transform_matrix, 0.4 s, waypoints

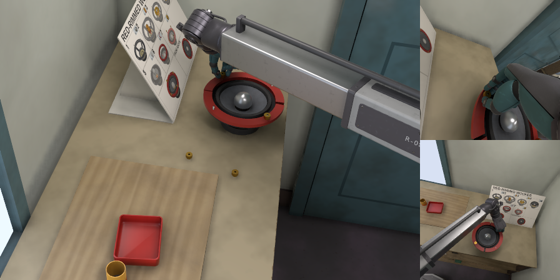R 762 -380 115, -1 0 -100, -45 -89 1, 12, tips 16 34 122, 24 61 123, 6 61 123, -8 31 78, -18 32 70. Base. Camera 383 818 1059, 23 -68 -70, -92 -37 7
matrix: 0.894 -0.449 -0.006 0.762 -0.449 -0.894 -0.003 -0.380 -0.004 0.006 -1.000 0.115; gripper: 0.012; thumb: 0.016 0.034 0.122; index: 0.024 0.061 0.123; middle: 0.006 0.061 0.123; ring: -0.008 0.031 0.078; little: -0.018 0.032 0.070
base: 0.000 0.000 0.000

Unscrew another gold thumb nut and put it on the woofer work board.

matrix: 0.985 -0.172 -0.005 0.762 -0.172 -0.985 -0.005 -0.380 -0.004 0.006 -1.000 0.115; gripper: 0.000; thumb: 0.017 0.048 0.117; index: 0.022 0.054 0.121; middle: 0.005 0.055 0.119; ring: -0.008 0.029 0.072; little: -0.015 0.031 0.063
